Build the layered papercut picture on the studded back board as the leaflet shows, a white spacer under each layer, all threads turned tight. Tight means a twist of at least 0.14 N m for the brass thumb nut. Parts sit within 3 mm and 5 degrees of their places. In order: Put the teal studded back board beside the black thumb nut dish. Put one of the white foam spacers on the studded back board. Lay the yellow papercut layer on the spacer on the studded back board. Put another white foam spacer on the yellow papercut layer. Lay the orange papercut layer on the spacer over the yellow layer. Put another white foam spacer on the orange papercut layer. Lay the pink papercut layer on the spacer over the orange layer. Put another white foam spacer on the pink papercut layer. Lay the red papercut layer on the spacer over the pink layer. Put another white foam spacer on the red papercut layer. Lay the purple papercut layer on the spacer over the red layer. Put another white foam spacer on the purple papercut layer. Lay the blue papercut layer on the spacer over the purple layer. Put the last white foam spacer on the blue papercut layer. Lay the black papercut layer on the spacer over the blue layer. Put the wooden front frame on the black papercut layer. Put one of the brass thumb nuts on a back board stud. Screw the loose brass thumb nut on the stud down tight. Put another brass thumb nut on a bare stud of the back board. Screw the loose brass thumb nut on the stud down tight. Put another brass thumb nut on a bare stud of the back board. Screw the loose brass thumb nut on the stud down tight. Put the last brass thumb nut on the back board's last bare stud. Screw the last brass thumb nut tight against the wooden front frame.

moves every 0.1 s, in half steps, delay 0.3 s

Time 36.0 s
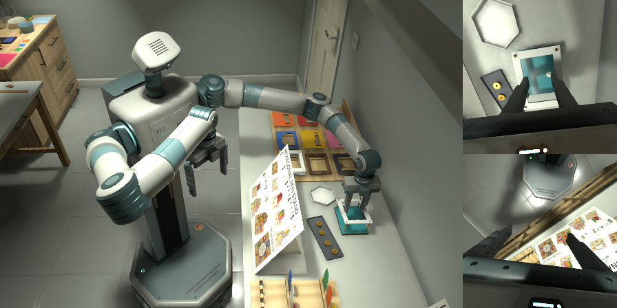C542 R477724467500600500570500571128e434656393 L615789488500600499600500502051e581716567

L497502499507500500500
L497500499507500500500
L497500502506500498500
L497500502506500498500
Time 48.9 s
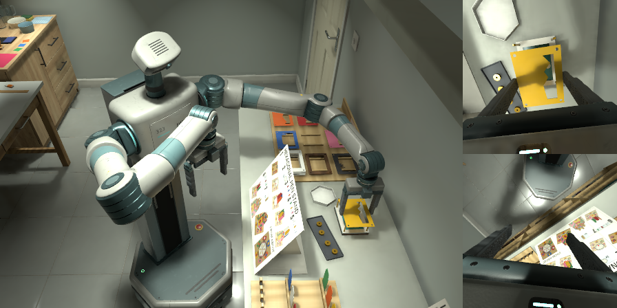C542 R477724467500600500570500571128e434656393 L615785483500600500600500501104e581713561

L497498507
L499498513
L498498516500498500500
L498498516
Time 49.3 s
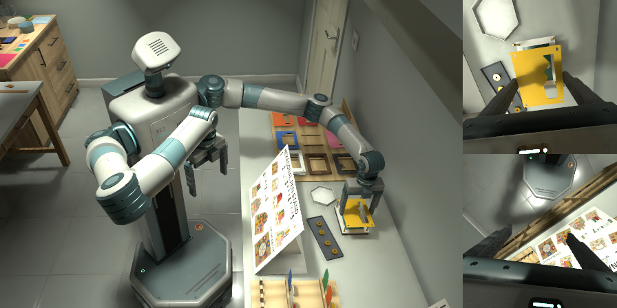C542 R477724466500600500570500571128e434656393 L615785483500600500600500501104e581713561

L495498515
L497498514
L497498514
L496500512
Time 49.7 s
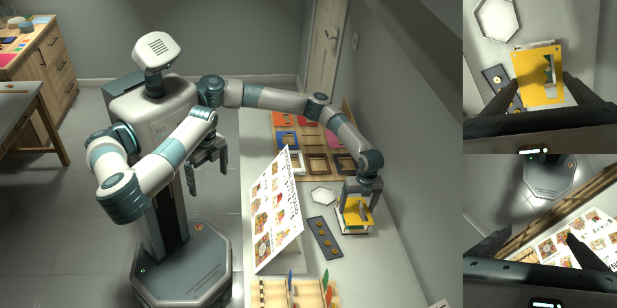C542 R477724467500600500570500571128e434656393 L616785485500600500600500502104e581714563

L497500509
L496502508
hold
L497504502
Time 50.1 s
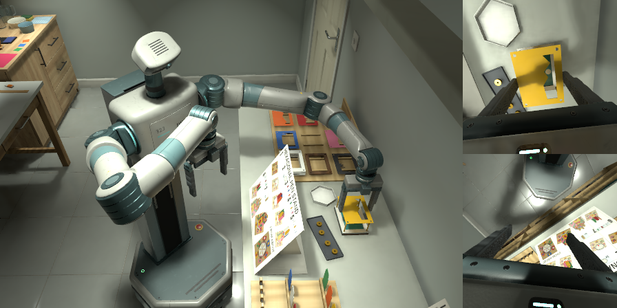C542 R477724467500600500570500571128e434656393 L616786487500600500600500502104e581714566

L498506501
L497510499
L497512499
L497512499
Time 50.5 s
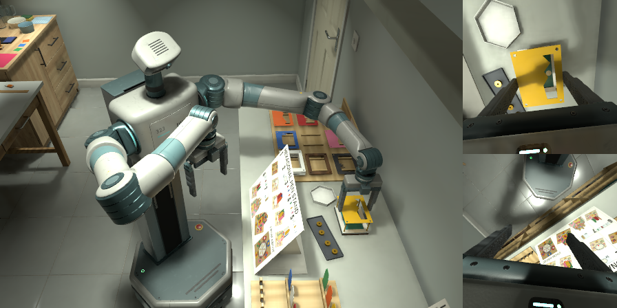C542 R477724467500600500570500571128e434656393 L616787488500600500600500502104e581714566

L498510501
L497510502
L496510501
L496512501
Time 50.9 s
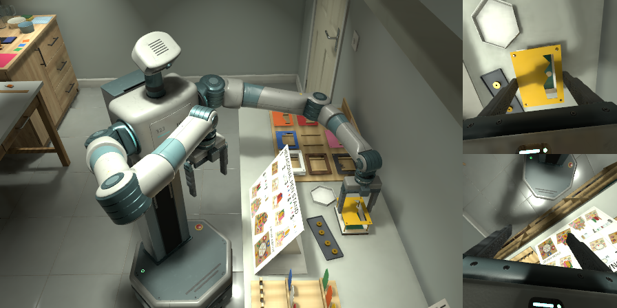C542 R477724467500600500570500571128e434656393 L616789488500600500600500502104e581715566

L497512499
L497512499
L497512499
L497510499
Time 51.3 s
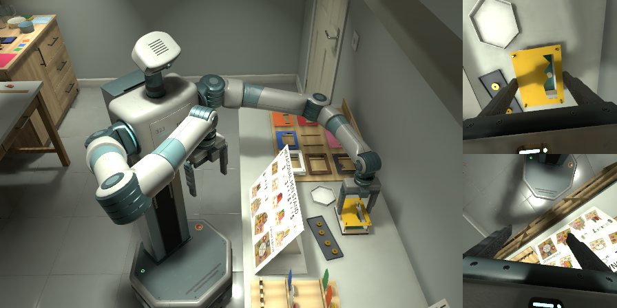C542 R477724467500600500570500571128e434656393 L615791488500600500600500502104e581716566

L497510499
L497510499
L496510501
L497512502
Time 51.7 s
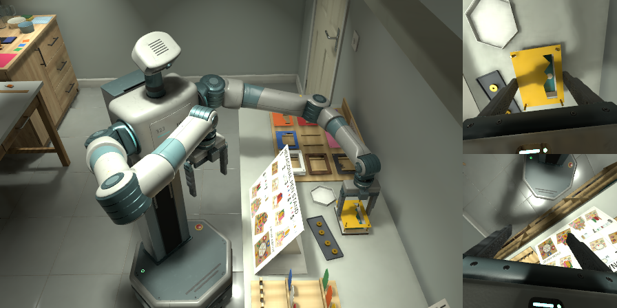C542 R477724467500600500570500571128e434656393 L616794488500600500600500502104e580718565

L498512501
L498512501
L497510499
L497510499
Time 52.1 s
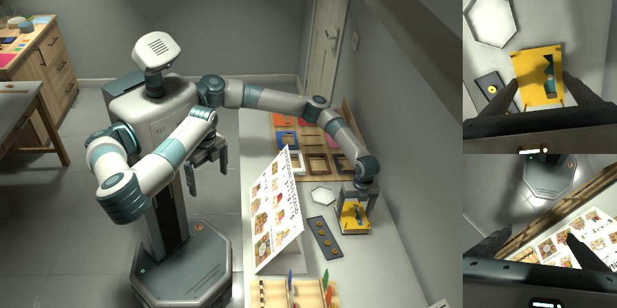C542 R477724467500600500570500571128e434656393 L615796488500600500600500502104e580719565

L498510501
L498512501
L498512501
hold
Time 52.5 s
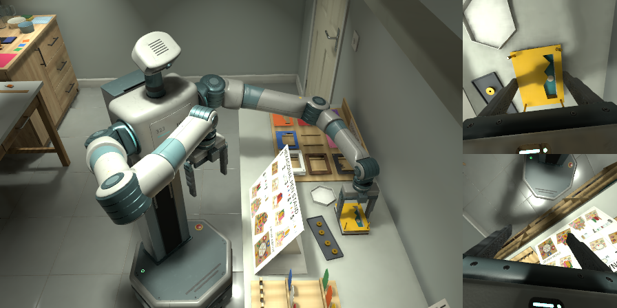C542 R477724467500600500570500571128e434656393 L615798488500600500600500502104e580720565

hold
L496498501
L496498501
hold
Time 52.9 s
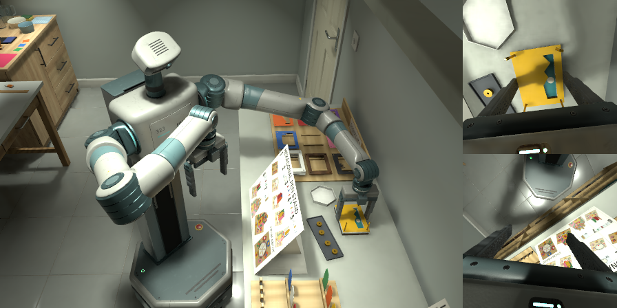C542 R477724467500600500570500571128e434656393 L616800488500600500600500502104e580721565

hold
L498498501500500500510
hold
hold
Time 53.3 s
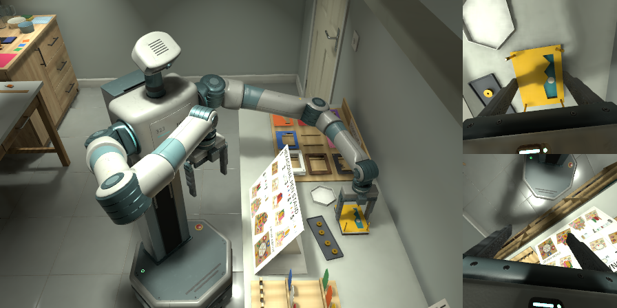C542 R477724467500600500570500571128e434656393 L615800488500600500600500502104e580721565

L497496499
L497490499
L497470499
L496444501
L497408502e509456503
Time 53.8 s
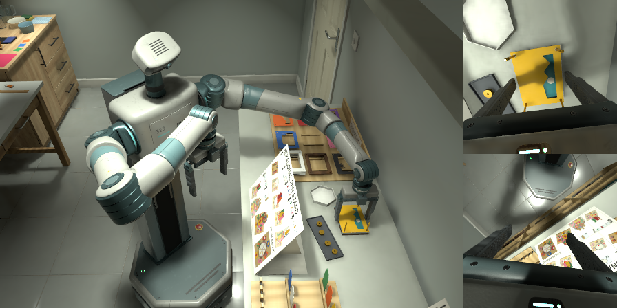C542 R477724467500600500570500571128e434656393 L616800488500600500600500502114e580721565

L488392515500500500460
L469410547500500500460
L447444583500500500460
L431478610501502502467
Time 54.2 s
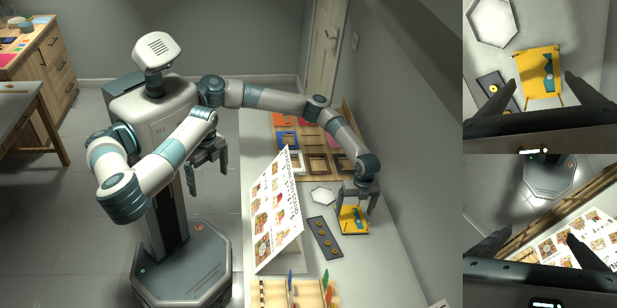C542 R477724467500600500570500571128e434656393 L615788488500600500600500502105e581715567

L423494620501502502500
L421502624
L420504622e471484624
L420506622
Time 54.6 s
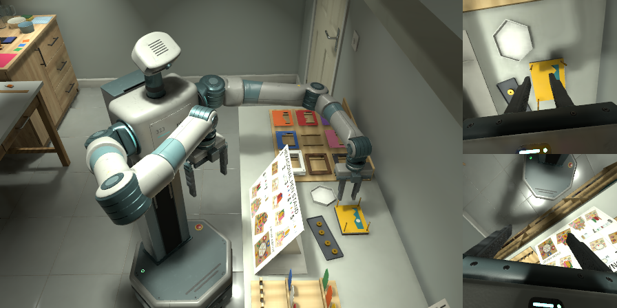C542 R477724467500600500570500571128e434656393 L606782504501600500600499502042e580712585

L420504622
L421506624
L423504623
L421504624
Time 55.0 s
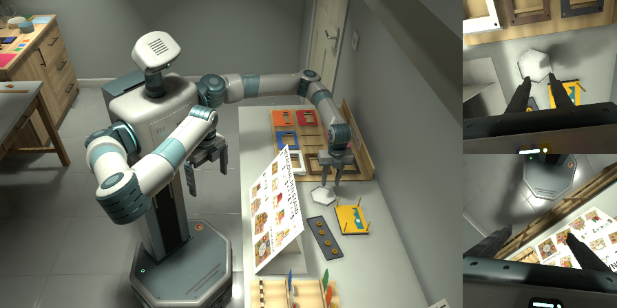C542 R477724467500600500570500571128e434656393 L595782521501600500600499501042e576710602

L420504622
L420504622501502502500
L421506621
L425510619
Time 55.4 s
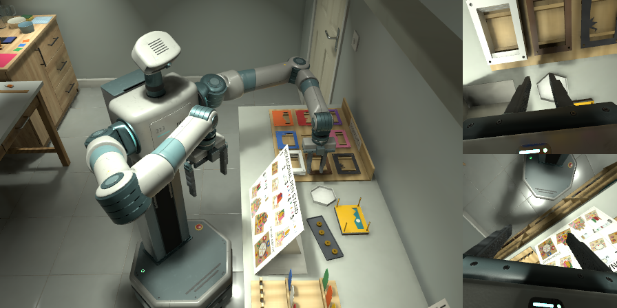C542 R477724467500600500570500571128e434656393 L583783542501600500600499501042e567705622

L432516607
L447526583e443468559
L465530552
L482522526
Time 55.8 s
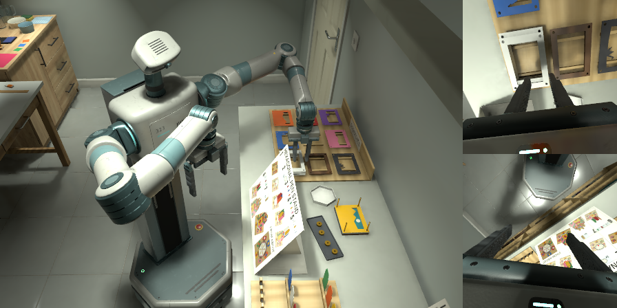C542 R476724467500600500570500571128e434656393 L569785564501600500600499501042e551695644

L491512508
L495502503
hold
hold
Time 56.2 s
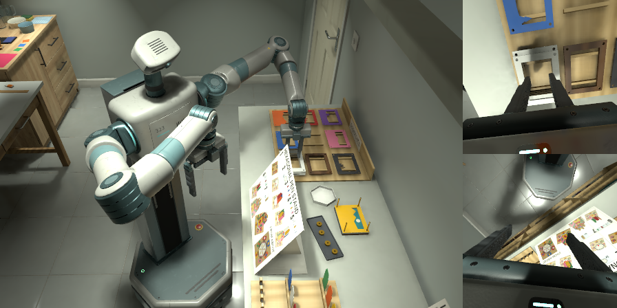C542 R477724467500600500571500571128e434656393 L565789571500600500600500501042e547693648

hold
L498504489
L496512479
L496520476
L496524483
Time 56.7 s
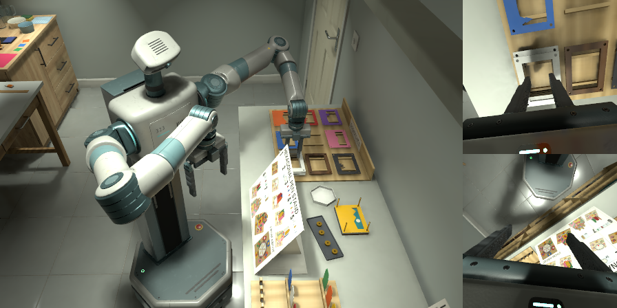C542 R477724467500600500570500571128e434656393 L565790571500600500600500501042e547693648

hold
L496508498
hold
L497498499500500500511
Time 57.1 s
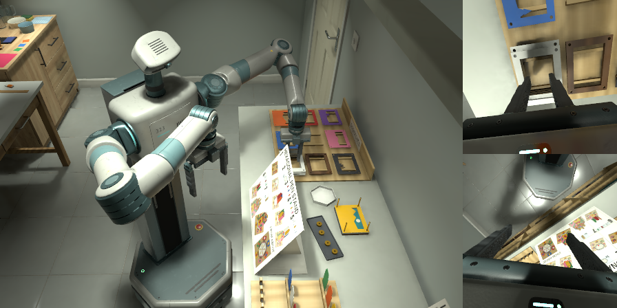C542 R477724466500600500570500571128e434656393 L564794568500600500600500501042e550695645

hold
hold
hold
L497496499
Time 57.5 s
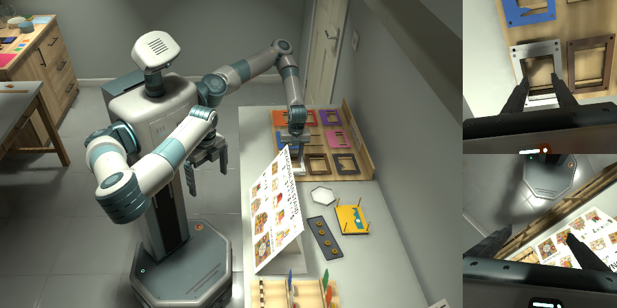C542 R477724467500600500570500571128e434656393 L564794567500600500600500501051e550695645

L497482499
L498468501
L498456501
L497456502
L497468499
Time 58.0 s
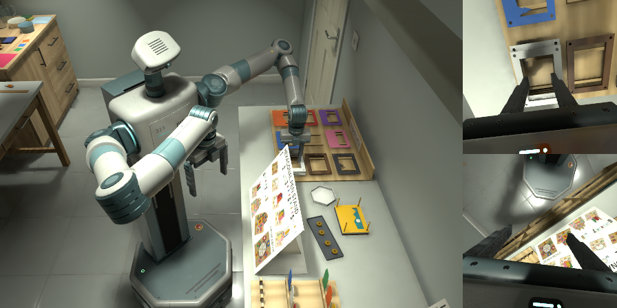C542 R477724467500600500570500571128e434656393 L564792567500600500600500501051e550695645

hold
hold
hold
L508496483
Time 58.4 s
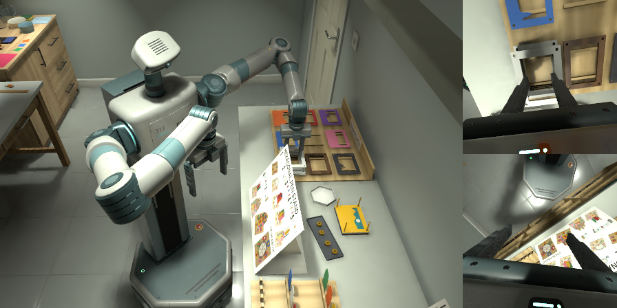C542 R476724467500600500570500571128e434656393 L564787568500600500600500501051e548693647

L519492464
L537490433
L551488409
L563490392
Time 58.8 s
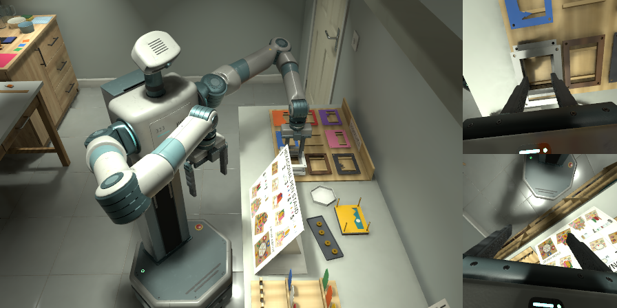C542 R477724467500600500570500571128e434656393 L565786566500600500600500501051e548694646

L566490385
L567492384
L566492385499500498500
L567492384e560534387
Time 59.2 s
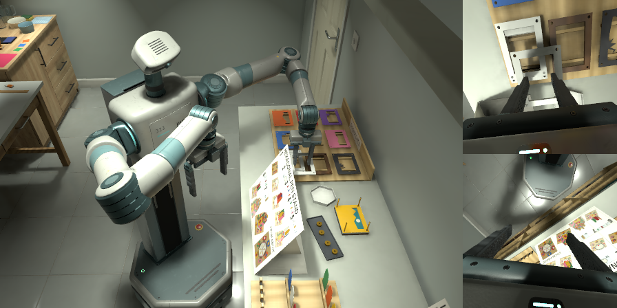C542 R477724466500600500570500571128e434656393 L576785549499600500600501501051e562702631

L566492382e555528383
L566492382e550522379
L566492382e544518378
L567492384499498498500
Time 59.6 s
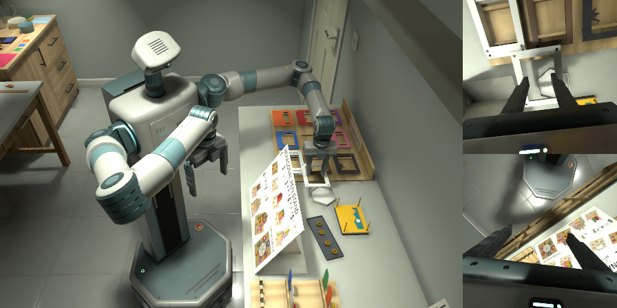C542 R477724467500600500570500571128e434656393 L586784532499600500600501501051e570707618

L569492383
L567492384
L567494384
L565498388
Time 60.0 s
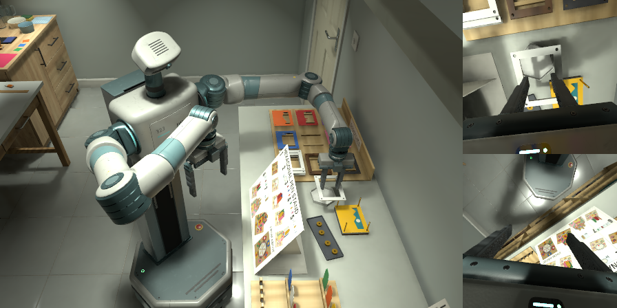C542 R477724466500600500570500571128e434656393 L599783510499600500600501501051e579711593

L564502393
L552506411
L538508434
L521506462
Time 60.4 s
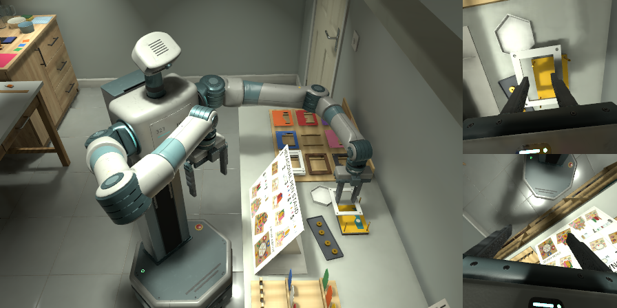C542 R477724466500600500570500571128e434656393 L609783494498600500600502501051e581713576

hold
L502498496
hold
hold
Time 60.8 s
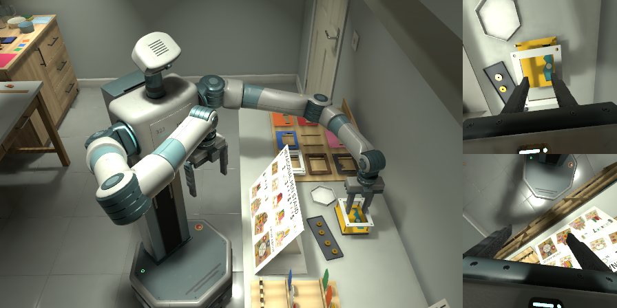C542 R477724466500600500570500571128e434656393 L615784483499600500600501502051e581714561

hold
L497498502
L496498508502498499500
L496496512
L497496517
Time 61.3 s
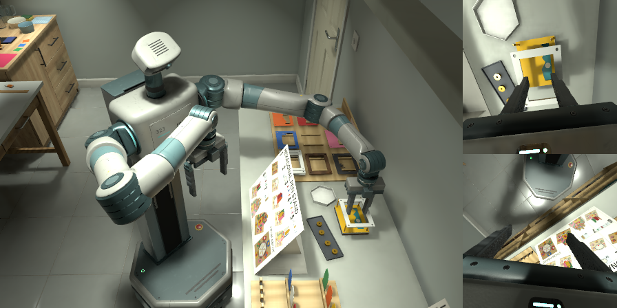C542 R477724467500600500570500571128e434656393 L616784482500600500600501501051e581714561

L498498516
L497498514
L497498514
L497498514
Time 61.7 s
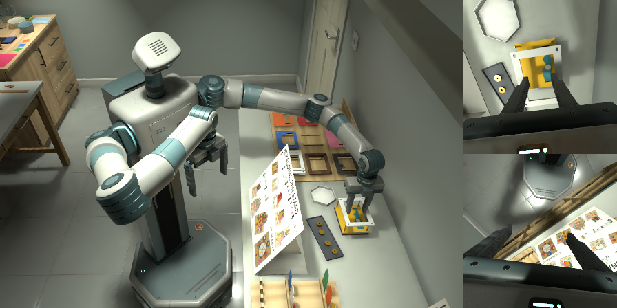C542 R477724467500600500570500571128e434656393 L615784484500600500600500502051e581714562

L497500514
L498500511
L496500508
L496500505
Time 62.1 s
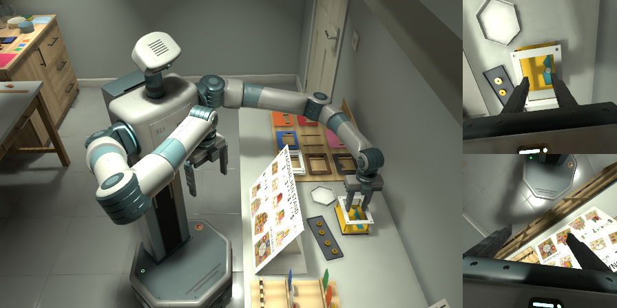C542 R477724467500600500570500571128e434656393 L616785486500600500600500502051e581714564

L497502502
L498506501e498500497
L497510499e498500494
L497512499
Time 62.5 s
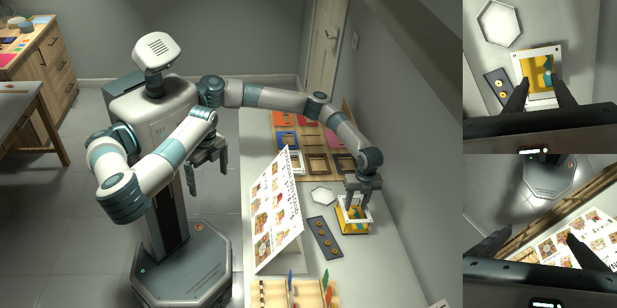C542 R477724467500600500570500571128e434656393 L615785488500600500600500502051e581714566

L497512499
L497510499
L496512501
L496510501
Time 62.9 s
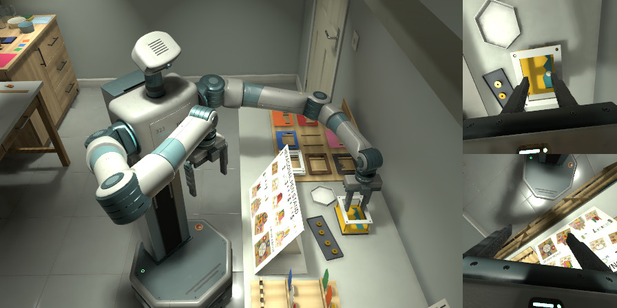C542 R477724467500600500570500571128e434656393 L616787488500600500600500502051e581714566

L498512501
L498510501
L497512499
L497512499
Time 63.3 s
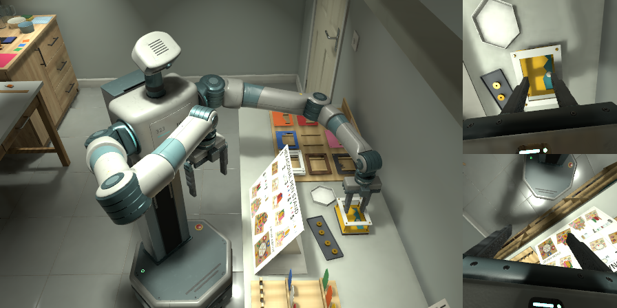C542 R477724467500600500570500571128e434656393 L615789488500600500600500502051e581716566

L497512499
L497512499
L496512501
L496512501
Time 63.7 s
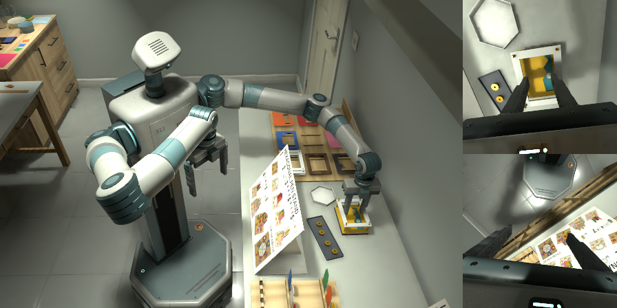C542 R477724467500600500570500571128e434656393 L616792488500600500600500502051e581716565

L497510502
L498510501
L498510501
L497512499
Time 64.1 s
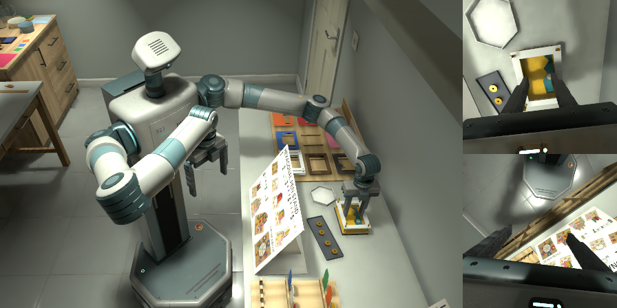C542 R477724467500600500570500571128e434656393 L615794488500600500600500502051e580718565

L497512499
L497512499
L498512501
L498512501
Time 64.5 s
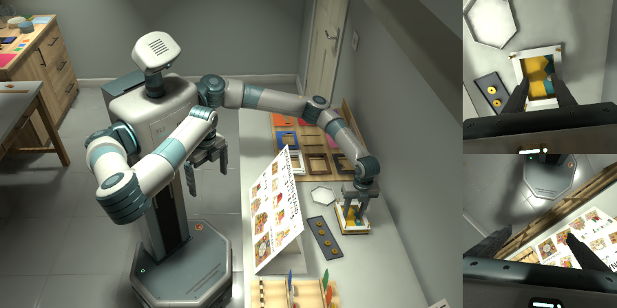C542 R477724467500600500570500571128e434656393 L616796488500600500600500502051e580719565

L498508501
hold
hold
L496498501
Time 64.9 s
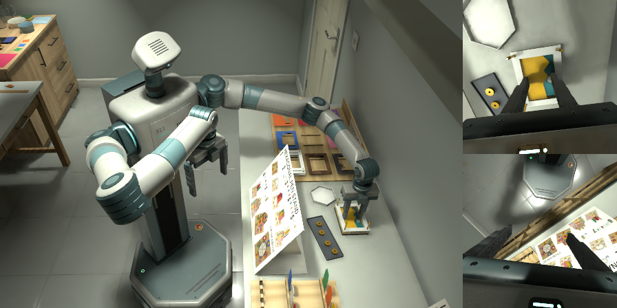C542 R477724467500600500570500571128e434656393 L616799488500600500600500502051e580720564

hold
hold
hold
hold
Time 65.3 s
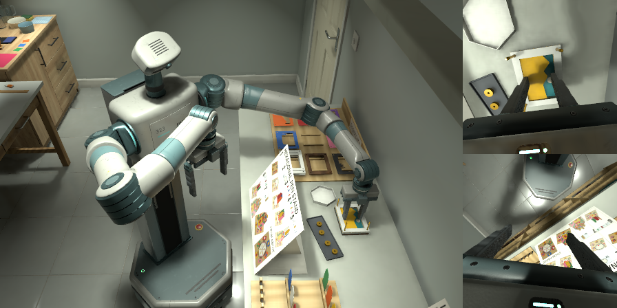C542 R477724467500600500570500571128e434656393 L615800488500600500600500502051e580720565

L497496499499500498490
L497496499499500498490
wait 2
L498486501
L498466501
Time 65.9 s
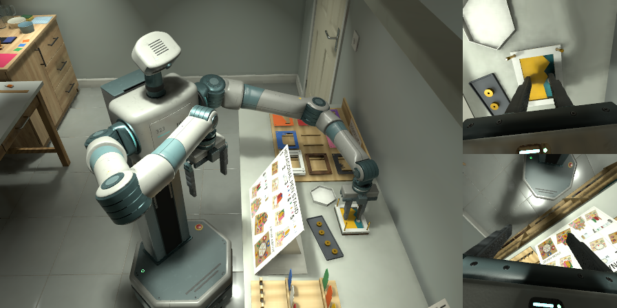C542 R477724467500600500570500571128e434656393 L615800488500600500600500502041e580720565

L497432502
L496400505500500500503
L488398529500500500540e510452529
L476424569500500500540
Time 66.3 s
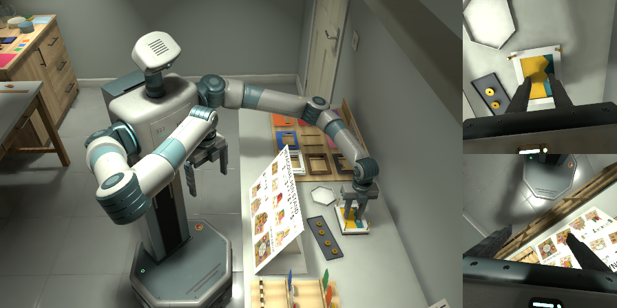C542 R477724466500600500570500571128e434656393 L616795488500600500600500502041e580719566

L466464608501500502540
L459490630501500502540
L457502638501500502540
L457506638501502502540
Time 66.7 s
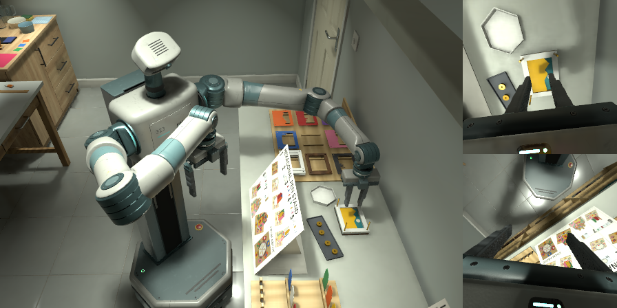C542 R476724466500600500570500571128e434656393 L613782497501600500600499502041e581712577

L456508637501502502532
L456508637
L454506638
L456506637
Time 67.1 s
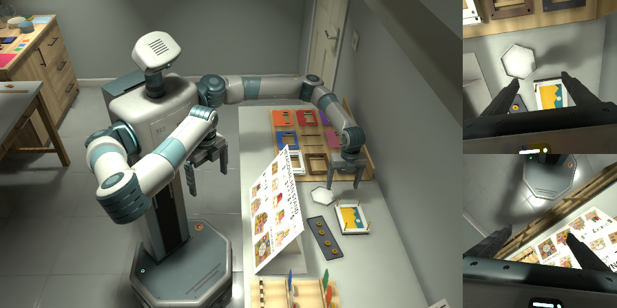C542 R477724467500600500570500571128e434656393 L606783520501600500600499502113e577710600

L456506637
L456506637
L457504638
L457506638
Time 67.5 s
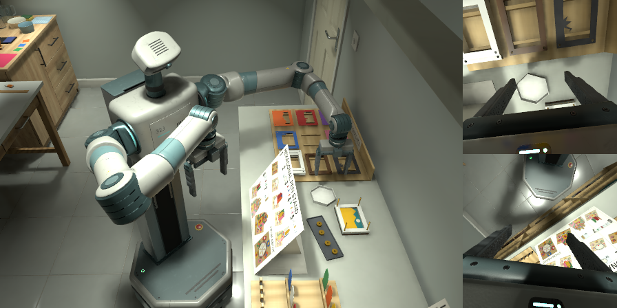C542 R477724467500600500570500571128e434656393 L599785542501600500600499501113e568706621

L456506637
L457506636
L456504637e415446582
L456504637e408450579
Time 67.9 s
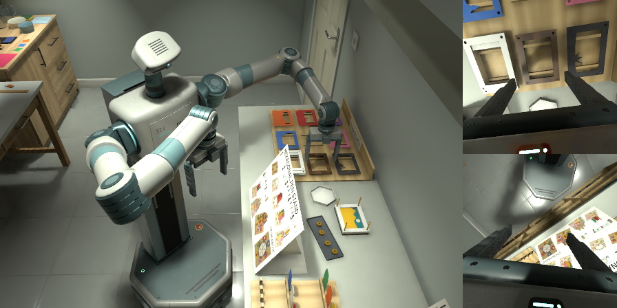C542 R477724467500600500570500571128e434656393 L593786565501600500600499501113e555698639

L457504636
L456506637
L457506638
L457506638e407456551
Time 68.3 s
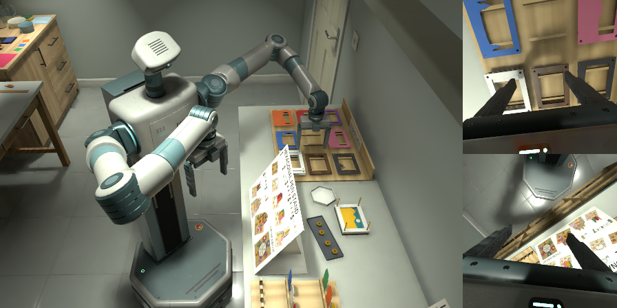C542 R477724467500600500570500571128e434656393 L587787585500600500600499501113e544691650

L459506637e410460545
L457506636
L456506637500502500500
L456504637
